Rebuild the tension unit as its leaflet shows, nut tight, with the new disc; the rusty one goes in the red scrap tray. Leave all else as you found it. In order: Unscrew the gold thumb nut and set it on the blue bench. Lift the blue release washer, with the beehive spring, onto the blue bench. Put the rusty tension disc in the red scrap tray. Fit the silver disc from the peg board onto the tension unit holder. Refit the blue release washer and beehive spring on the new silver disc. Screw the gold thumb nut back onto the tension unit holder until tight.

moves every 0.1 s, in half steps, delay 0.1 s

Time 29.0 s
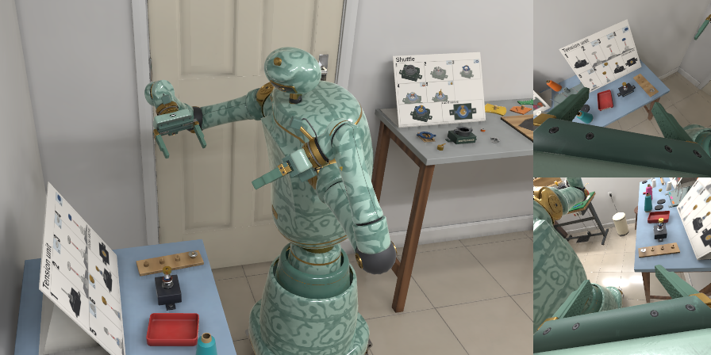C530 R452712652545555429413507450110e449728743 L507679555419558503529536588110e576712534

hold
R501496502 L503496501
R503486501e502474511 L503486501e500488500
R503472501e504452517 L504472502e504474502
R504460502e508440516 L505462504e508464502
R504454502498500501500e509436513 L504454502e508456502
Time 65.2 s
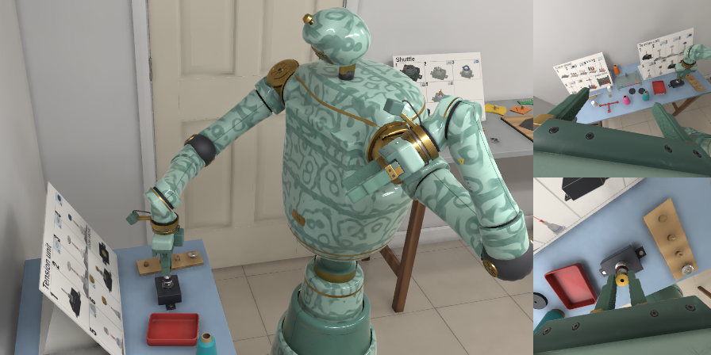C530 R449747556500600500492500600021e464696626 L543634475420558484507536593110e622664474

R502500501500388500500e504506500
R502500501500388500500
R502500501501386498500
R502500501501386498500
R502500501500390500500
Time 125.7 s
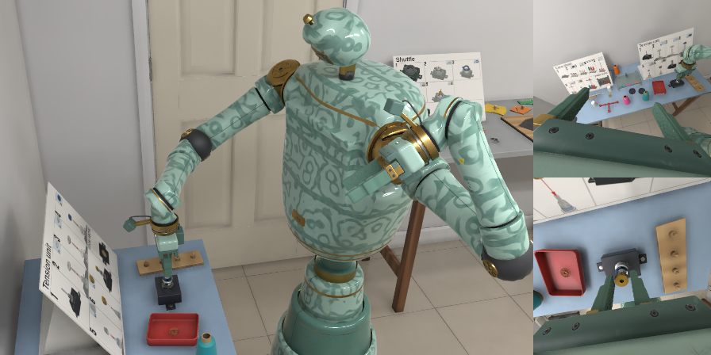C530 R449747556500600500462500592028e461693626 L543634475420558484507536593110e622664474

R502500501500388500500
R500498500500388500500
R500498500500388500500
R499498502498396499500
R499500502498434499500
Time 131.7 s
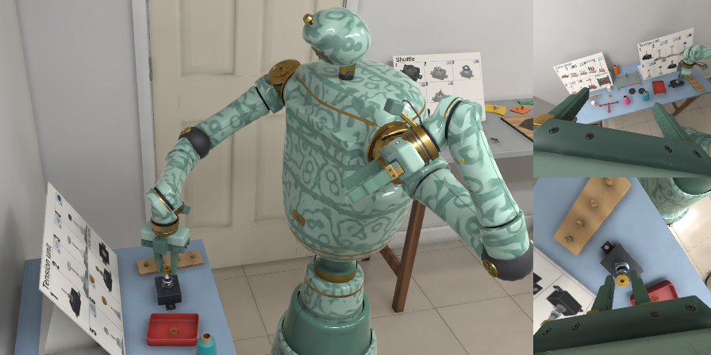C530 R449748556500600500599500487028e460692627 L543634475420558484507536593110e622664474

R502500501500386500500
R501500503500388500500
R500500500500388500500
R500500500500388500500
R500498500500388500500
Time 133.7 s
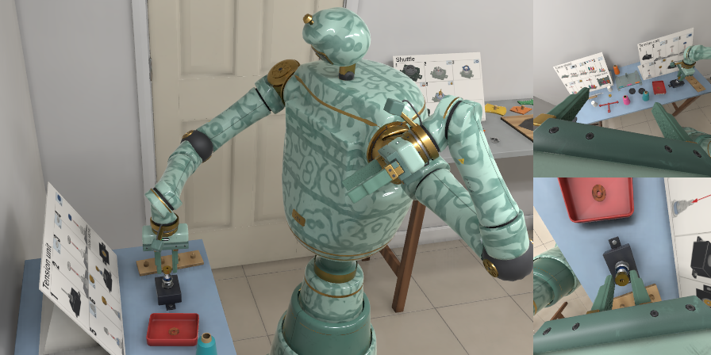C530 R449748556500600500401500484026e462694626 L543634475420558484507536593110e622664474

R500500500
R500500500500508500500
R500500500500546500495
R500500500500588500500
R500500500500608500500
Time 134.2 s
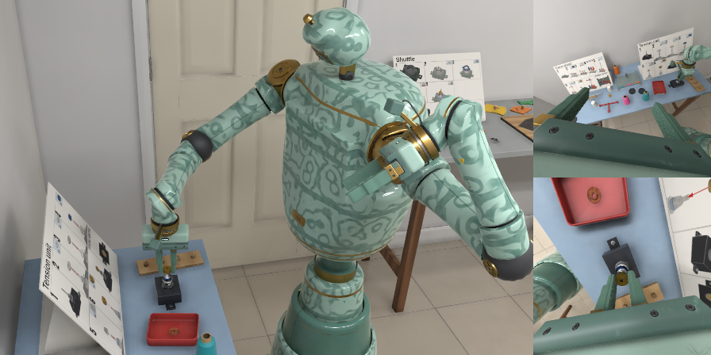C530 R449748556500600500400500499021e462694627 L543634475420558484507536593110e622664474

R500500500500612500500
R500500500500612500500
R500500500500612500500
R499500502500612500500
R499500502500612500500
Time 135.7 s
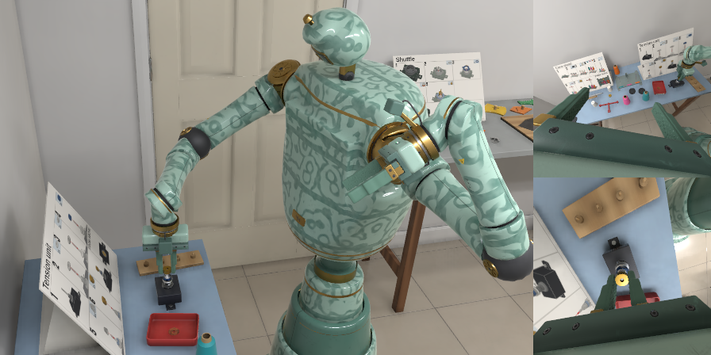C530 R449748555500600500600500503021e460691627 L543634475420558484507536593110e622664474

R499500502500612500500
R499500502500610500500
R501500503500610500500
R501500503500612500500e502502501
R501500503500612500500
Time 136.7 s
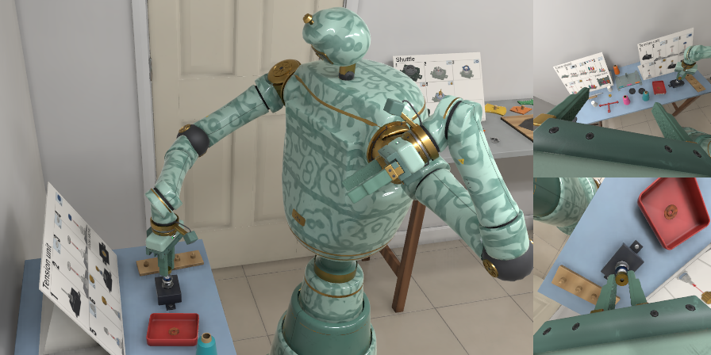C530 R449748556500600500455500411021e459690627 L543634475420558484507536593110e622664474

hold
hold
R500500500500500500510
R500500500500500500507
hold
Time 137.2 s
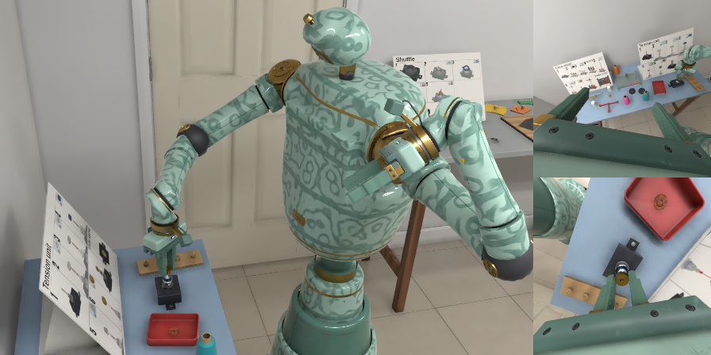C530 R449748556500600500445500416030e459690627 L543634475420558484507536593110e622664474

hold
R502500501500492500500
R502500501500456500500
R500498500500418500500
R500498500500400500500
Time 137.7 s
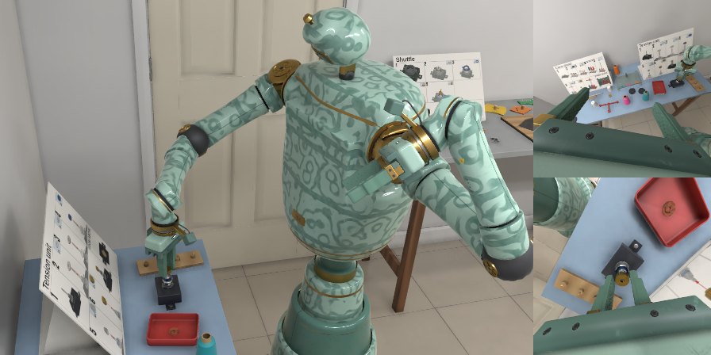C530 R449748556500600500465500406028e459690627 L543634475420558484507536593110e622664474

R502500501500396500500
R502500501500396500500
R500498500500396500500
R499498502500396500500
R499500502500398500500
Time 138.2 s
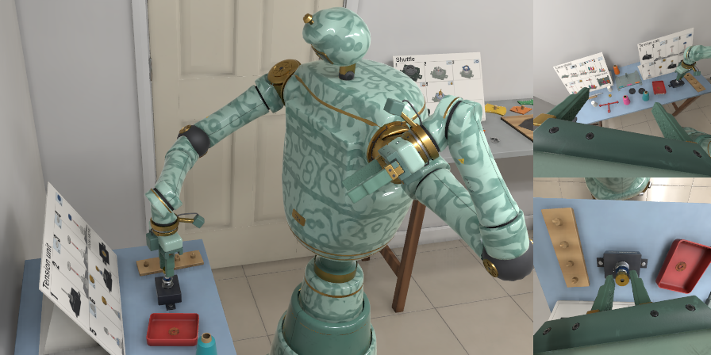C530 R449748556500600500558500418028e460690627 L543634475420558484507536593110e622664474

R500500500500398500500
R502500501500396500500e505510498
R502500501500396500500
R502500501500396500500
R500498500500396500500
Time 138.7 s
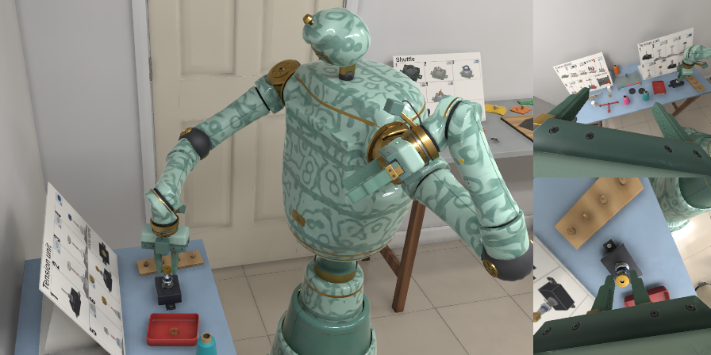C530 R449748556500600500600500501028e461692627 L543634475420558484507536593110e622664474

R500498500500396500500
R500500500500396500500
R500500500500396500500
R500500500500396500500
R502498501499396502500
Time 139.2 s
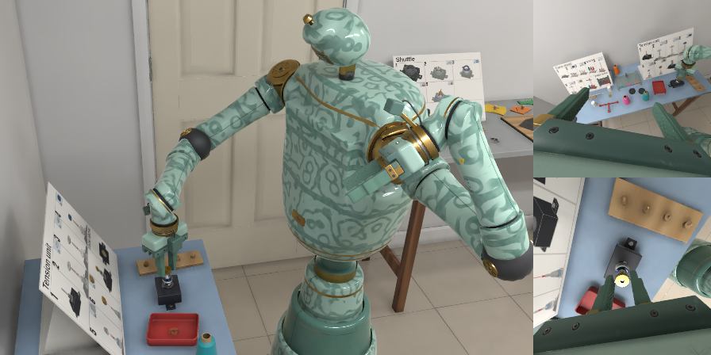C530 R449748556500600500556499583028e461692626 L543634475420558484507536593110e622664474

R502498501499396502500
R499500502500396500500
R499500502501396498500
R500500500500396500500
R500500500498398499500
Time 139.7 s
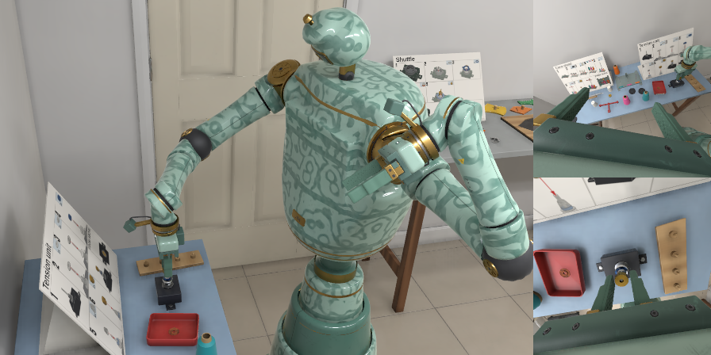C530 R449748556500600501462500593028e461693626 L543634475420558484507536593110e622664474

R502500501498398499500
R499498502500396500500
R500498500500404500500
R500498500500440500500
R500500500500478500500
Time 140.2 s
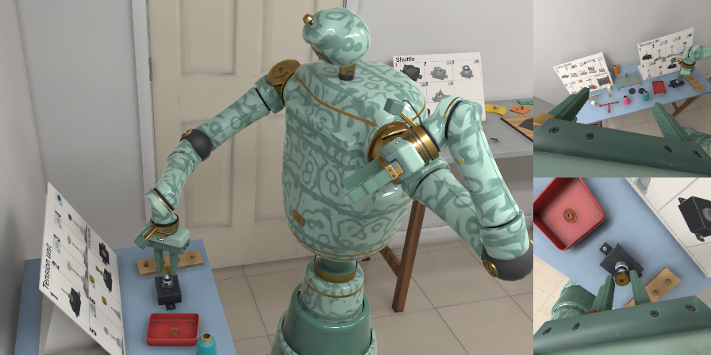C530 R449748556500600500404500528028e461693627 L543634475420558484507536593110e622664474

hold
R500500500500500500487
hold
hold
hold
R499498502500508500491
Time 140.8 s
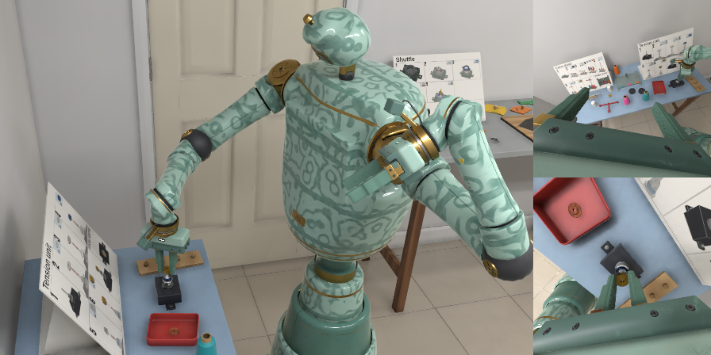C530 R449748556500600500403500523021e461693626 L543634475420558484507536593110e622664474

R499500502500546500500e504506501
R499500502500586500500
R499500502500606500500
R499500502500608500500
R499500502500608500500
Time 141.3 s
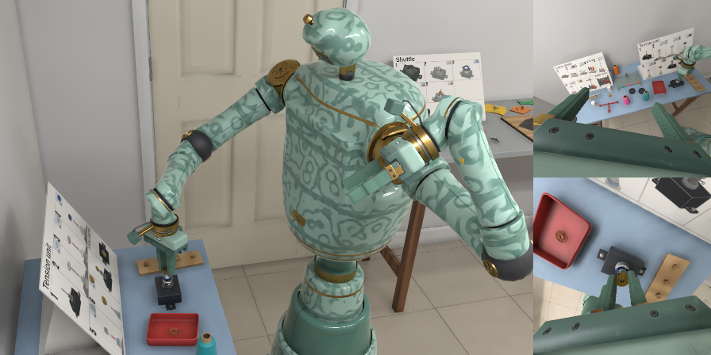C530 R449748556500600500428500570021e462694627 L543634475420558484507536593110e622664474

R499500502502608501500
R499500502502610501500
R499500502502608501500
R499500502502610501500
R499500502502610501500
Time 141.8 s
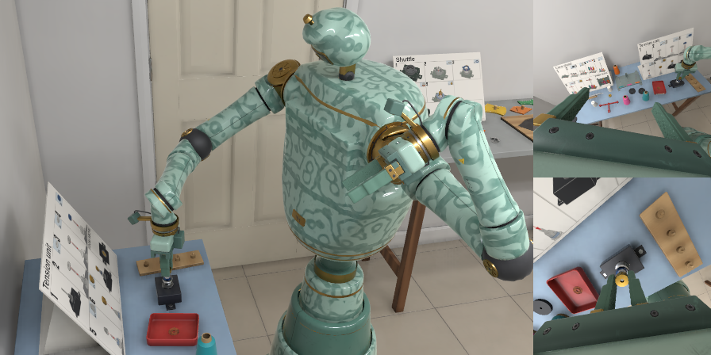C530 R449748556500600500521500598021e461693627 L543634475420558484507536593110e622664474

R499500502500610500500
R499500502500608500500
R499500502502608501500e503502499
R499500502502608501500
R499500502500610500500
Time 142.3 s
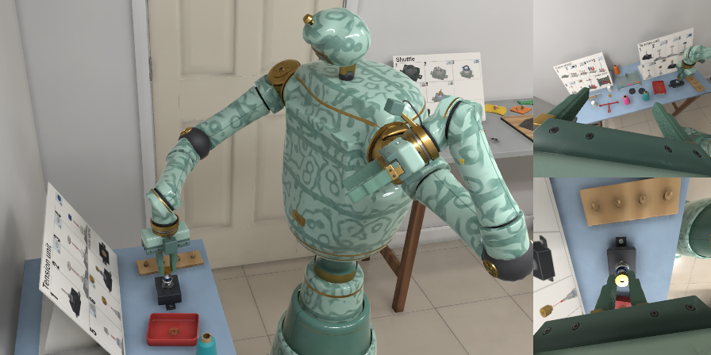C530 R449748556500600500594500534021e461692627 L543634475420558484507536593110e622664474

R499500502500610500500
R499500502500610500500
R499500502500604500500
R499500502500592500500
R499498502500578500500
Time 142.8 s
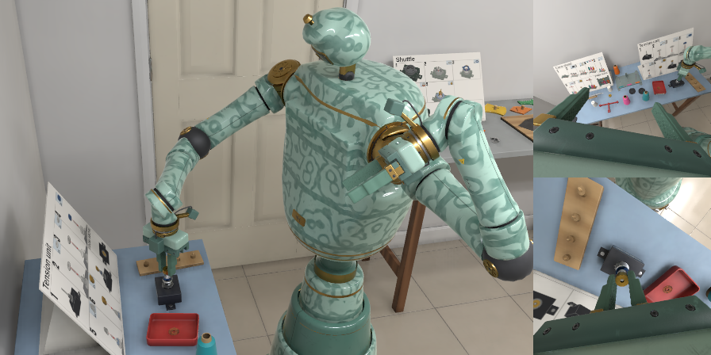C530 R449748556500600500579500438021e460691627 L543634475420558484507536593110e622664474

R499500502500574500500
R499500502500568500500
R499500502500542500500
hold
hold
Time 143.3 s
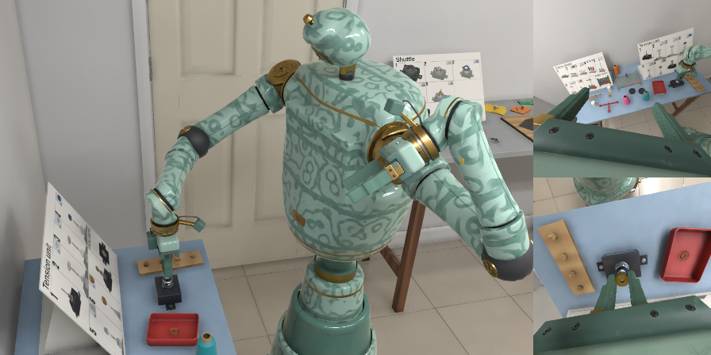C530 R449748556500600500530500405021e460691627 L543634475420558484507536593110e622664474

hold
R499498502500502500510
R499498502500500500507
R500500500500500500500
hold
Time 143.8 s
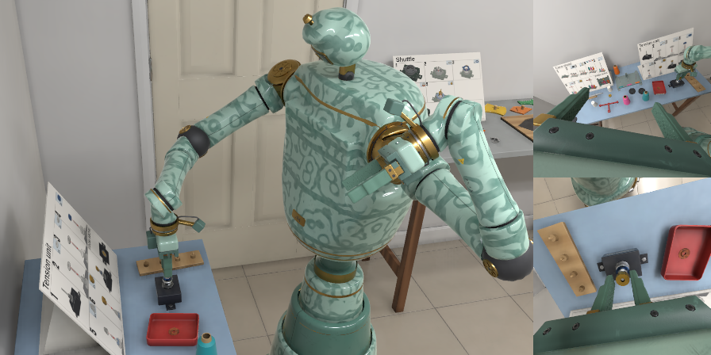C530 R449748556500600500529500404028e460691627 L543634475420558484507536593110e622664474

R502490501
R502476501
R500466500497500503506
R500466500490500509500
R499462502484500513507
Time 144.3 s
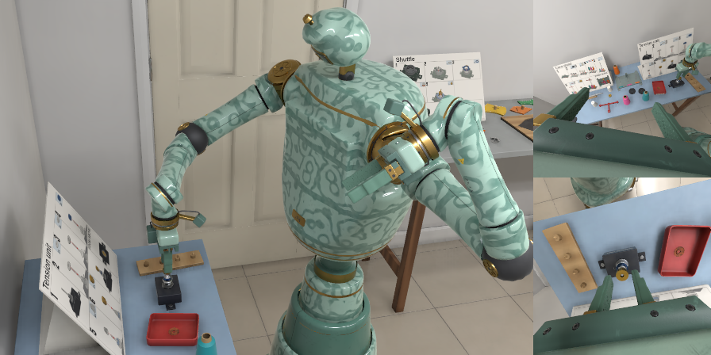C530 R449743556498600498528499404034e458689628 L543634475420558484507536593110e622664474

R503454503479500516500
R503448503477500517507
R505448504479500518500
R503454503482500515503e497502531
R501464503485500512500
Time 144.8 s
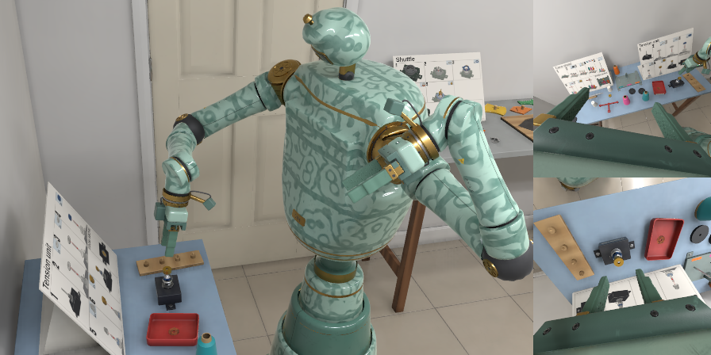C530 R450730556483596479530485406050e455687638 L543634475420558484507536593110e622664474

R501478503491500507500
R502490501
hold
hold
hold
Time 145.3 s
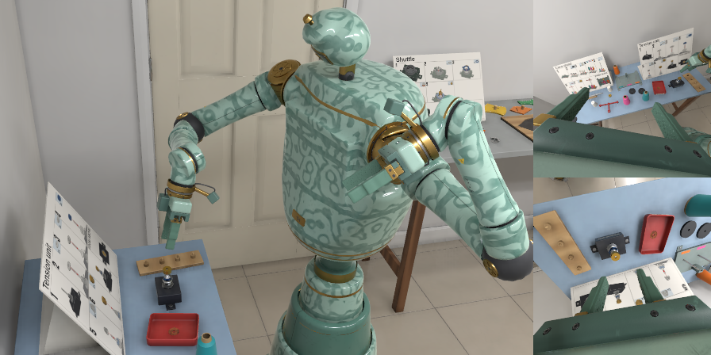C530 R450726557478594474530481407051e455688642 L543634475420558484507536593110e622664474

hold
hold
hold
hold
hold
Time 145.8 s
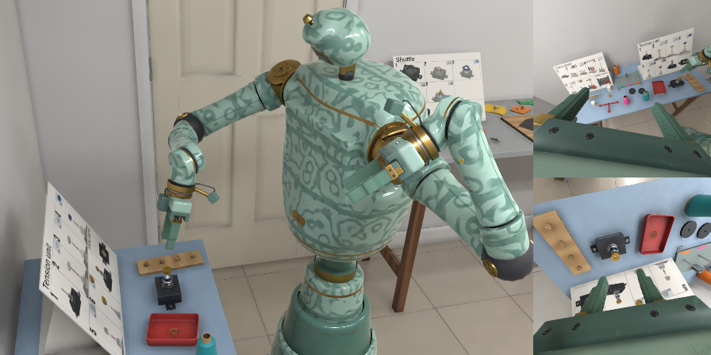C530 R450726557479594474530481407051e455688642 L543634475420558484507536593110e622664474

done
